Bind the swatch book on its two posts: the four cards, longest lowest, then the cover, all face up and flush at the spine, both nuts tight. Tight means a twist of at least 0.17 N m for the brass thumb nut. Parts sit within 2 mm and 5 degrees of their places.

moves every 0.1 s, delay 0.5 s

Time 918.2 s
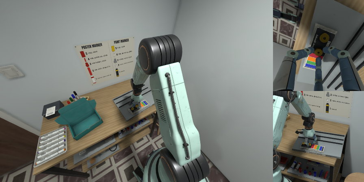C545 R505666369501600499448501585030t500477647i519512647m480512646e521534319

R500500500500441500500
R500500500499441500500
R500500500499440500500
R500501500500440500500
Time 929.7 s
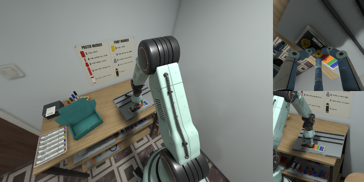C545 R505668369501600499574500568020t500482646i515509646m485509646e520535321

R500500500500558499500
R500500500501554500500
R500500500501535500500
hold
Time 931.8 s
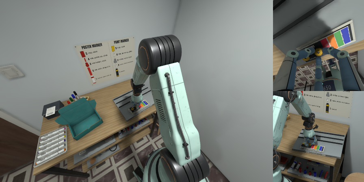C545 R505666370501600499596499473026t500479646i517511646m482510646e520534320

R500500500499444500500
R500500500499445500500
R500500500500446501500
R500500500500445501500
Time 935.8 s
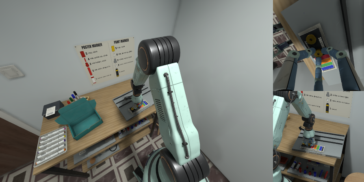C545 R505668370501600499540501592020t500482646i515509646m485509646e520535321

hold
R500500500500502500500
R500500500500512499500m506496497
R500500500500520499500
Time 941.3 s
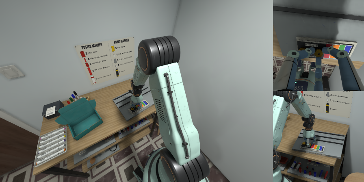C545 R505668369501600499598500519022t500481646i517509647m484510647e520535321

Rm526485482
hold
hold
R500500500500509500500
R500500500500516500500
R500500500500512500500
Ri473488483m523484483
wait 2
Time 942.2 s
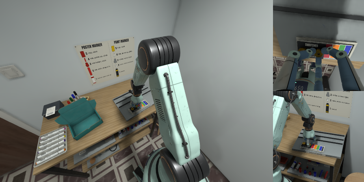C545 R505668369501600499598500518018t500483645i516508645m486509646e520535321

Ri472490483m522482483
hold
hold
R500500500500508500500
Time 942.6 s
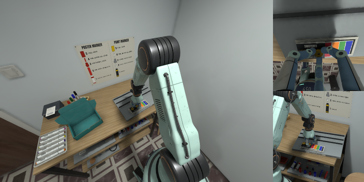C545 R505668369500600499600500504018t500483645i517506645m487510645e520535321

R500500500500515500500
R500500500500511500500
hold
hold
hold
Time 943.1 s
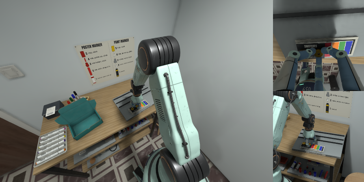C545 R505668369500600499600500504018t500483645i516507645m487509646e520535321

hold
R500500500500507500500
R500500500500513500500
R500500500500510500500
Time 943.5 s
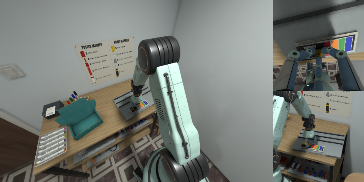C545 R505668369500600499600500490018t500483645i516508645m486509646e520535321

hold
hold
hold
hold
R500499500500507500500
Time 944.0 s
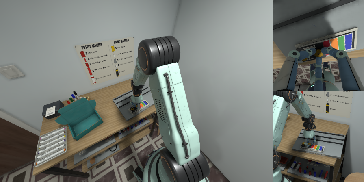C545 R505668369500600499598499479018t500483645i516508645m486509646e520535321

R500499500500513500500
R500500500500510500500
Ri472490483m522482483
hold
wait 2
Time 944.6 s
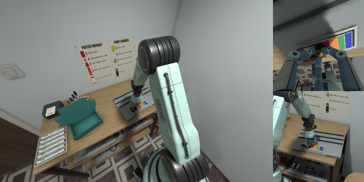C545 R505668369500600499597499474018t500483645i516508645m486509646e520535321

R500500500500508499500
R500500500500514499500
R500500500500511500500
hold
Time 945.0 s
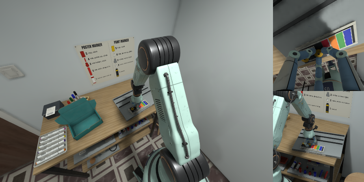C545 R505668369500600499594499466018t500483645i516508645m486509646e520535321

hold
hold
hold
R500499500500506500500
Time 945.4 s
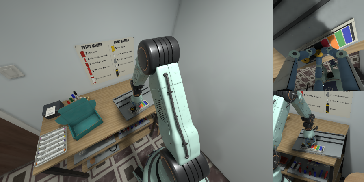C545 R505668369501600499590499457018t500483645i516508645m486509646e520535321

R500499500500511500500
R500500500500509500500
hold
Rt501520489i471491483m521481483
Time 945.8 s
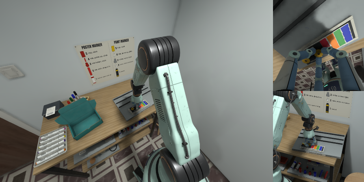C545 R505668369501600499589499454018t500483645i516508645m486509646e520535321

hold
hold
R500500500500506500500
R500500500500510500500
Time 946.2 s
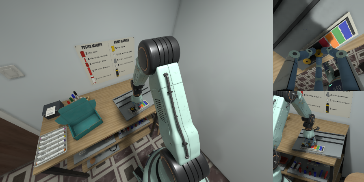C545 R505668369501600499583499445018t500483645i516507645m487509646e520535321

R500500500500507500500
hold
hold
hold
Rt501520489i471492483m521480483
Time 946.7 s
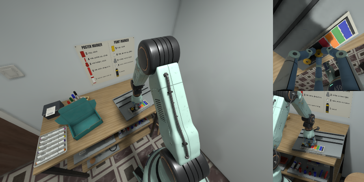C545 R505668369501600499582499442018t500483645i516508646m486509646e520535321

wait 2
Rt500510495i485495493m511490493
Rt500500499i499500500m501500500
Rt500498500i502501500m498501500
Rt500496500i503502500m497501500
R500500500t500496500i503502500m496501500
Ri502502500m497501500
Ri501502500m497502500
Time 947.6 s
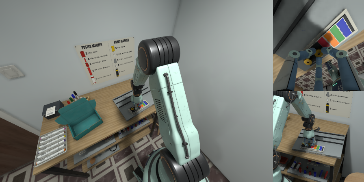C545 R505668369501600499578499438019t500483645i517508646m486509646e520535321

Rt500499500i501502500m497501500
Rt500498501
Ri501502501m498500501
hold
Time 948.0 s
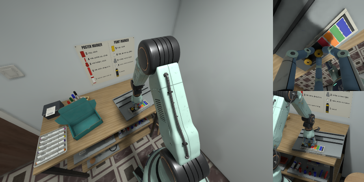C545 R505668369501600499578499437027t500478646i520509646m483511646e520535321

hold
Rm499500500
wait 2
R500499500
R500497500
R501493500
R502490502
R505487506
R509486512500499500500
R515488520500498500500
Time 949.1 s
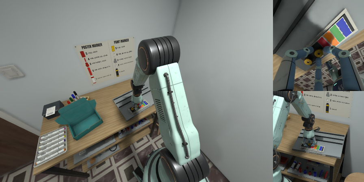C545 R505668369501600499578499437034t500475646i522513647m478512647e520535321

R521491527500497500500
R527496534500496500500
R531499539500495500500
R533501542500495500500
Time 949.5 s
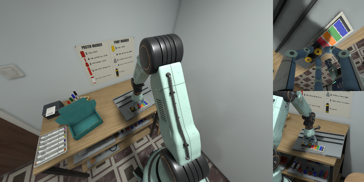C545 R506664370501600499578499437034t500475646i522513647m478512647e521533319

R534502543500495500500
R534503543501495500500
R534502543501495500500
R534502542501495499500
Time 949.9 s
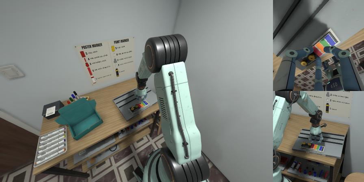C545 R514660382500600499581499441034t500475646i522513647m478512647e526534323

R534503543501495499500
R532504541500495500500
R530505537500496500500
R525508531501497500500
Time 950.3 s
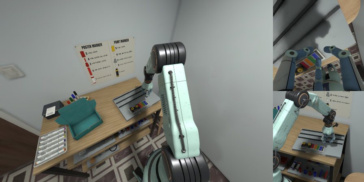C545 R529661400500600499585499447034t500475646i522513647m478512647e533543333

R518512524501497500500
R512515516
R507515509501499500500
R503513504
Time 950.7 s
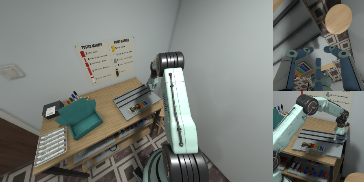C545 R543662418500600498589499454034t500475646i522513647m478512647e540556344

R501511502
R500507500
R500503500
R500501500
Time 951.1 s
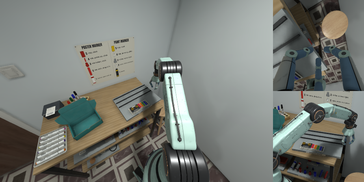C545 R552667429500600498591500458034t500475646i522513647m478512647e545569351

hold
hold
hold
hold
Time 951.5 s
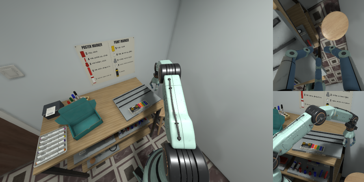C545 R553672430500600499591500458034t500475646i522513647m478512647e546572352

R499501500
R499503500
R499506500
R499509499
R498511499
R497510499
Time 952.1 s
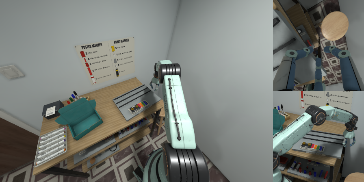C545 R553672430500600499591500458034t500475646i522513647m478512647e546572352

R495506498
R495503496
R495501494
R495501492500501500500
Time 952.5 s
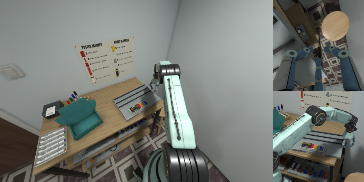C545 R552675430500600499591500458034t500475646i522513647m478512647e546573353

R494500491499502500500
R493501488499502500500
R492501486499502500500t500497501m495499501
R491501485499502500500m493499502
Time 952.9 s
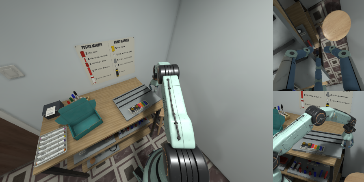C545 R550677429500600499591500458034t500475646i522513647m479512647e545574353

R492501487t500495502
R493501488500501500500m492499502
R493502487499502500500m491500502
R492502487499502500500t500496501m491500502
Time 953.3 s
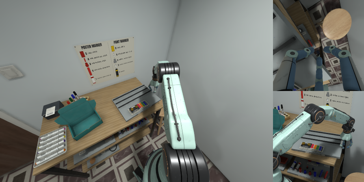C545 R549677425500600499589500455030t500478646i522513647m483513645e543570351

R492502487499502500500t500496501m490500502
R493502488500502500500
R493502488500502500500m489500503
R494502489m488501503
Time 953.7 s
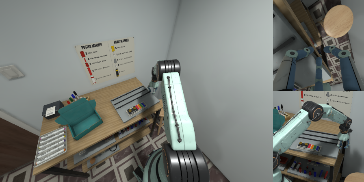C545 R546677421500600499588500453032t500476647i522513647m482512646e542566349

R495502492499501500500m487501503
R496502495m487502503
Rm487502503
Rt500501500m488501503
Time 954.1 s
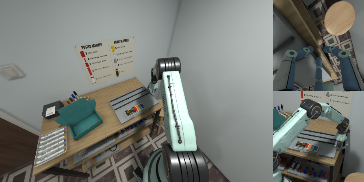C545 R544677417500600499587500450032t500475647i522513647m482511645e540562347

Rt500502499
Rt500502499
hold
Rt500501500
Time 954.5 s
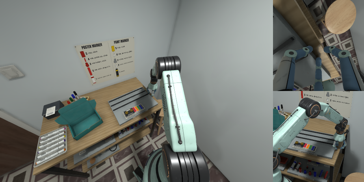C545 R543677414500600499586499449036t500472647i522513647m479512646e540560347

Rt500494500i505503500m487503501
R500501499t500488500i511506500m480508500
R501500499m479509499
R502497500m480508499
R504493501m483505499
R504485502t500499500
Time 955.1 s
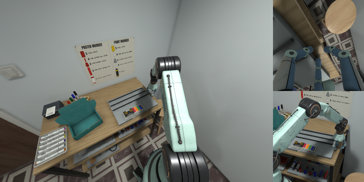C545 R543677414500600498586499449037t500474647i522513647m476513647e539560347

R504476501m492500500
R504469499m505498501
R503463496m512497501
R502459491m512497500
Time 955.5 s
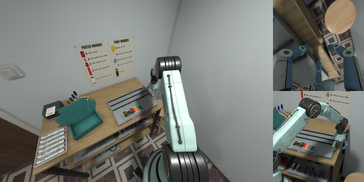C545 R544676415500600498586499449062t500463647i532518647m463522646e540560346

R502459488m508497500
R502463489
R502469490m502499500
R502480494
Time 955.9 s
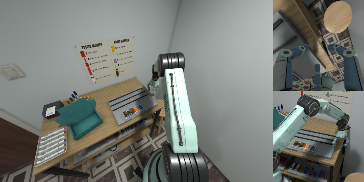C545 R545665415500600499586499449067t500462647i533519647m456522647e541555343

R501490497
hold
R500499500
hold
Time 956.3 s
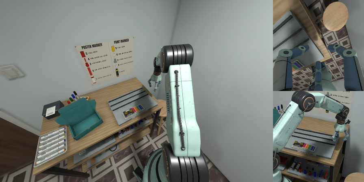C545 R546648410500600499586500449060t500462647i533519647m466519647e541544335

hold
hold
hold
hold
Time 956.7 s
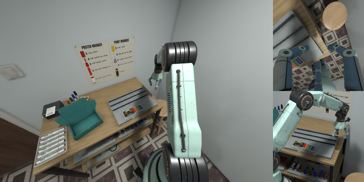C545 R546644409500600499586499449060t500462647i533519647m466519647e541541332

hold
hold
hold
hold
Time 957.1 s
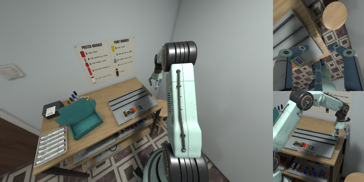C545 R547644409500600498586499449060t500462647i533519647m466519647e541541332

hold
hold
hold
hold
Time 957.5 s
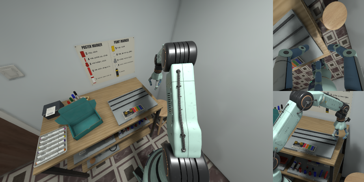C545 R547644409500600498586499449060t500462647i533519647m466519647e541541332

done
